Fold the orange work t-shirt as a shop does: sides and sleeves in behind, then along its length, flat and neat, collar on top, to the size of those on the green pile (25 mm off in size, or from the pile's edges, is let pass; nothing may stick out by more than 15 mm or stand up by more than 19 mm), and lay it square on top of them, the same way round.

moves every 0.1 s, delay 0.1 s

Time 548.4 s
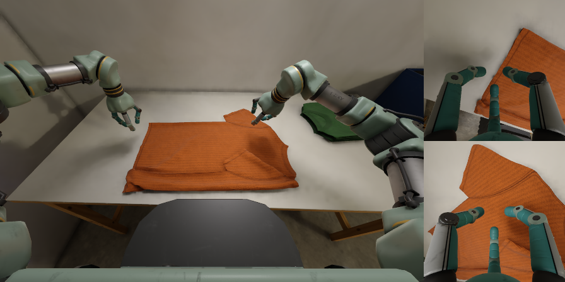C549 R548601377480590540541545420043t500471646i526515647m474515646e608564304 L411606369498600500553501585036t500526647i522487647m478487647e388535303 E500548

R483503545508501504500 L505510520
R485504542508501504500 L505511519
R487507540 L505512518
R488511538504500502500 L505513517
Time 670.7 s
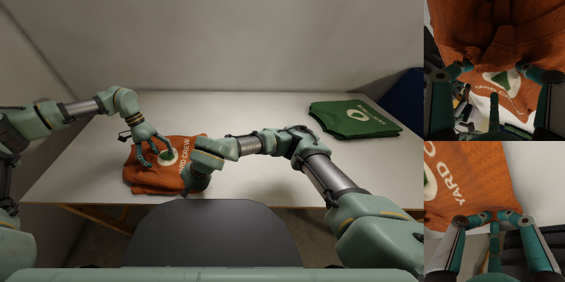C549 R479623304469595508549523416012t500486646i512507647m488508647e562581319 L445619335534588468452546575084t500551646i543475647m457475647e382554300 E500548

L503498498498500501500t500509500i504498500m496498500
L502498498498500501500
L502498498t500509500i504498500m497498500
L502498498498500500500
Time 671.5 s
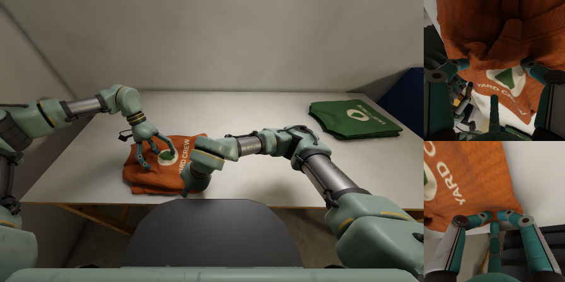C549 R479623304469595508549523416012t500486646i512507646m488508647e562581319 L446617334532588464452548573101t500560647i550471647m451472647e383554301 E500548

L502498498498500500500i502499500
L501499498498500500500
Ri507503503 Lt500503500
Lt500502500
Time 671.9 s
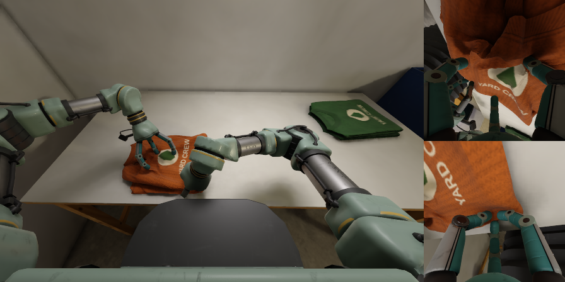C549 R479623304469595508549523416012t500486646i512507646m488508647e562582319 L447617333532587462452549573107t500564646i552470647m448470647e384553302 E500548

Lt500501500
Lt500501500
Lt500501500
R501499499i507503504 L501498499501500500500t500497500i498501500m502501500
R501495499 L500494499502500501500t500492500i493504500m507504500
R502492499 L500490499504501501500t500497500i499501500m501501500
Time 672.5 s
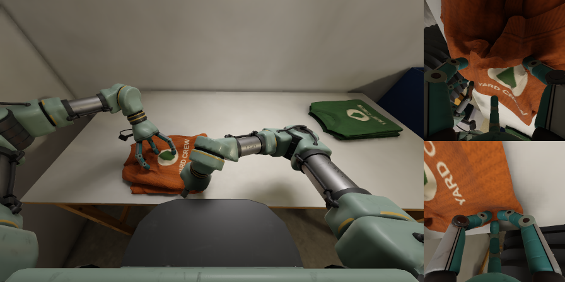C549 R479623304469595508549523416012t500486646i513507647m488508647e562581319 L446617333531587463452549573105t500562646i551471647m449471647e384553302 E500548

R502490499i506503503 L500487500505501501500t500492500i492505500m508505500
R502489498 L500486500506501501500t500499500i501500500m500499500
R502488498i502502500 L500485500506500501500i496502500m504502500
R502488498i500500499 L499486500506500501500t500495500i492505499m508505499
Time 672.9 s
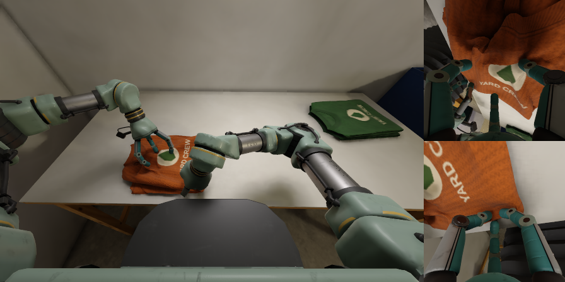C549 R479620304469595508548523416016t500486646i517509650m488508647e562580320 L446613333530590467452544576093t500556646i546474647m454473647e382551300 E500548

R502488498i496498498 L499486500506500501500t500499500i499500500m501501500
R502488498i495498498 L499486500507500502500t500495500i496502500m504502500
R502488498i496498498 L500486500507501502500t500499500i504497500m496497500
R501489499 L500488499t500499500
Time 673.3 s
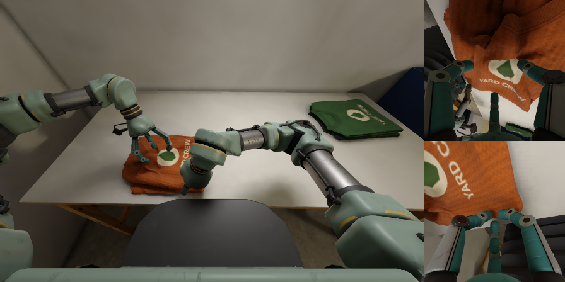C549 R480617304469595508549523416013t500486646i514508648m488508647e562577320 L445609334529592474451538579085t500553646i542476647m458476647e381549298 E500548

R501493499 L500492499503500501500
Li502499500
hold
hold
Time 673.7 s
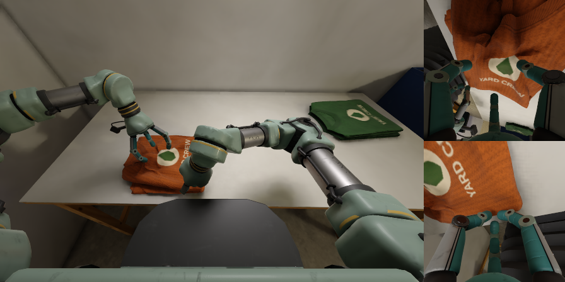C549 R480615304469595508549523416012t500486646i513507647m488508647e562576321 L445607334528593477451534580089t500552646i545474647m455474646e380547297 E500548

hold
hold
R502499499
R503499499
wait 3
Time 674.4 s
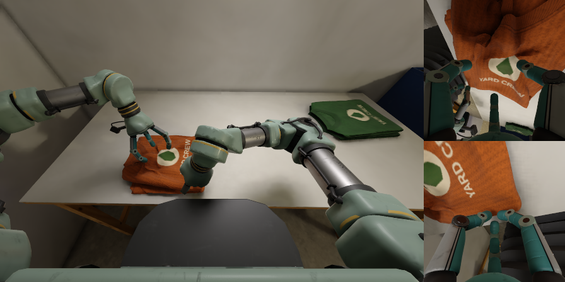C549 R480615304469595508549523416012t500486646i513507647m488508647e562576321 L445607334528593477451534580089t500552646i545474647m455474646e380547297 E500548

R505492499 L498493502501501502500
R509485498500500499500 L495487506502501505500
R514477498501500499500 L491480510503502507500e508478505
R517474497501500498500 L489477512504502509500e510476506
R520474497 L487477513504502510500
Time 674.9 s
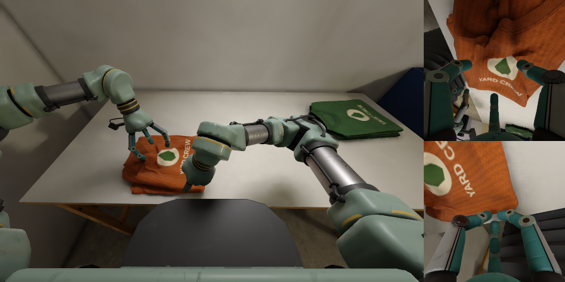C549 R483611304470595508549523416012t500486646i513507647m488508647e564573321 L444604336524595478450531581089t500552646i545474647m455474646e381544298 E500548

R522475498501501498500 L485479515504502511500
R525477498501500498500 L483482517504502511500
R527480499501500498500 L482484519503502510500
R530482499501500498500e524489496 L481486520503502510500
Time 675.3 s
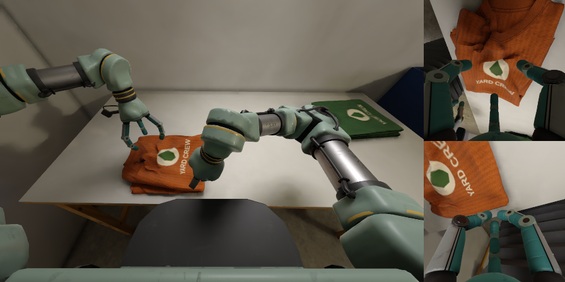C549 R489603303472596510549523416012t500486646i513507647m488508647e568566322 L438597341512598482449522583089t500552646i545474647m455474646e383536299 E500548

R532483499 L479486521502501509500
R534484499501500498500 L478487522502501509500
R535485499 L477488522502501509500
R536486499501500498500 L477490523502502510500
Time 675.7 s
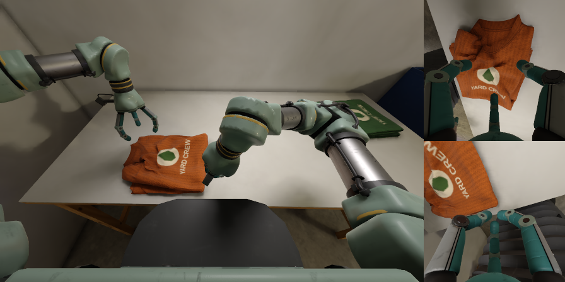C549 R499598303474596511549523416012t500486646i513507647m488508647e576562321 L431593348502599484449514585089t500552646i545474647m455474646e387531301 E500548

R537487499 L477491523502502510500
R538489499501501498500 L477492524502501509500
R537491499 L478493523502501508500
R536493500 L478494523502501508500
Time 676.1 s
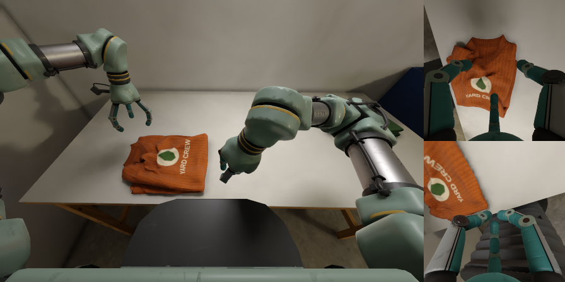C549 R511594303475596512549523416012t500486646i513507647m488508647e588558317 L423591356491599486449507586089t500552646i545474647m455474646e392527303 E500548

R533494500501500499500 L479495522502501508500
R523496500 L480496520502501507500
R512497500 L483497517502501506500
L488498511
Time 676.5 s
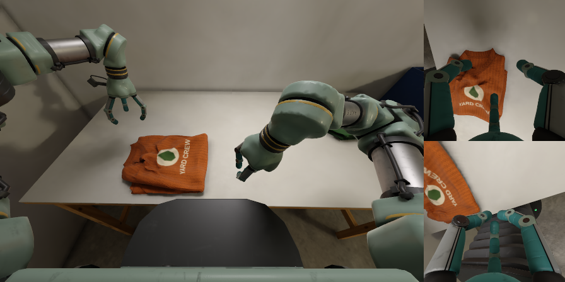C549 R522592304477596513549523416012t500486646i513507647m488508647e600557311 L415589364483598488450502586089t500552646i545474647m455474646e396525306 E500548

hold
R500499499
L500499499
hold
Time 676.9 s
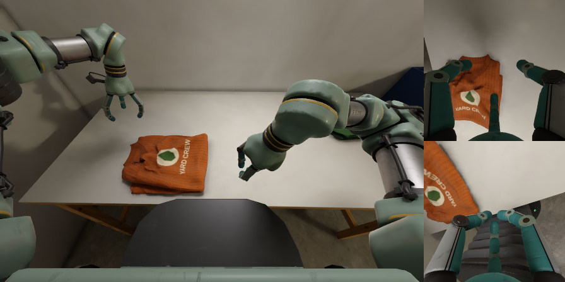C549 R523592304477596513549523416012t500486646i513507647m488508647e601557311 L412589367480597489450499587089t500552646i545474647m455474646e398525307 E500548

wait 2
L501499499
L502499499 B500501500
L503499499 B500503500
L504499499 B500504500
L505499498 B500504500
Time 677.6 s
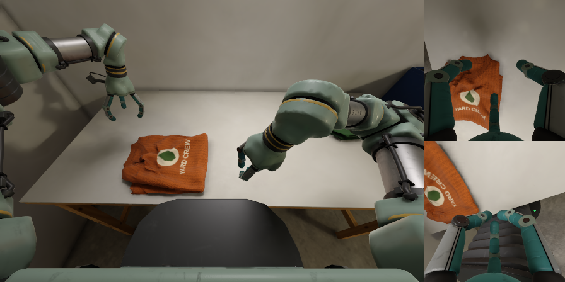C549 R523592304477596513549523416012t500486646i513507647m488508647e600557311 L412589368480597490450499587089t500552646i545474647m455474646e398525308 E500548

L506499498 B500505500
L508498498 B500506500
L508498499 B500506500
L509499499 B500507500
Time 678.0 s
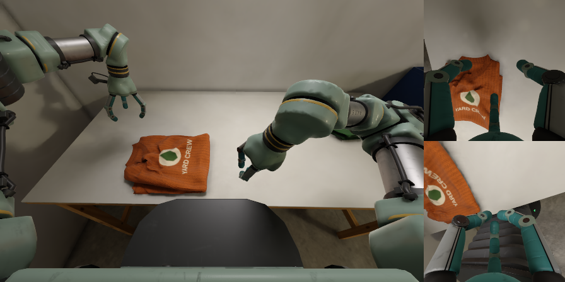C549 R523592304477596513549523416012t500486646i513507647m488508647e601557311 L414589368480597490450499587089t500552646i545474647m455474646e399525308 E500548

L510499499 B500508500
L511499499 B500509500
L511499499 B500509500
L513498499 B499510500
